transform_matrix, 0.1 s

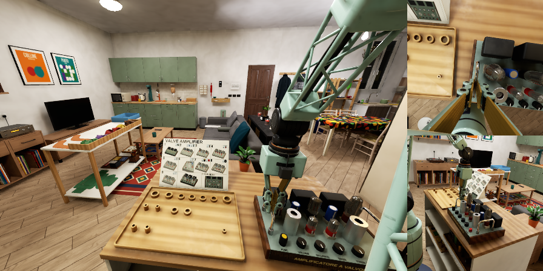R 411 -193 1033, 0 0 -100, -43 -90 0, 8. Base. Head -17 20. Camera 69 183 1485, 90 -27 -34, -29 -96 0
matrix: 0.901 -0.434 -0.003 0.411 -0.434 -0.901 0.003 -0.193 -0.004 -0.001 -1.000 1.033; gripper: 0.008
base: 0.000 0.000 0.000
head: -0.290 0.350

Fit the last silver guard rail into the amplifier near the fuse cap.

matrix: 0.901 -0.434 0.000 0.411 -0.434 -0.901 0.002 -0.193 -0.001 -0.002 -1.000 1.033; gripper: 0.000
